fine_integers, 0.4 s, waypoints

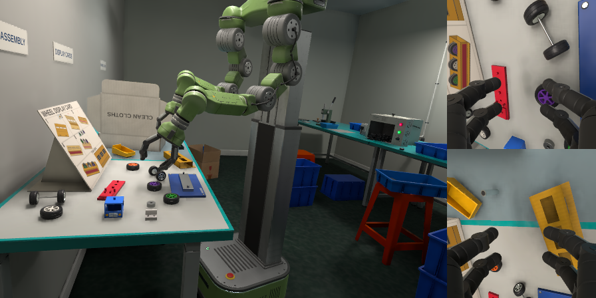R 425 -100 928, 28 -5 -96, -91 30 -29, 56, tips 19 -36 147, 18 35 147, -18 36 147, -18 -35 147. L 571 207 890, 47 -19 -86, -77 39 -50, 51, tips 18 34 147, 18 -34 147, -18 -34 147, -18 33 147. Base. Camera 828 1107 1159, -49 -84 -22, -87 49 9
42498,-10047,92751,-17246,23611,-3135,5565,1871,-3621,14697,1842,3544,14689,-1842,3558,14684,-1842,-3535,14680,57127,20660,88964,-14584,23540,-6104,5122,1842,3365,14673,1842,-3358,14663,-1842,-3351,14658,-1842,3347,14652,0,0,0

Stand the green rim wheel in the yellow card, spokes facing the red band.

42495,-9991,92756,-17246,23614,-3132,5613,1871,-3603,14696,1842,3580,14693,-1842,3594,14689,-1842,-3570,14684,55794,34756,86649,-12777,27679,-399,5137,1842,3365,14676,1842,-3384,14668,-1842,-3379,14662,-1842,3371,14656,3,-5,-2
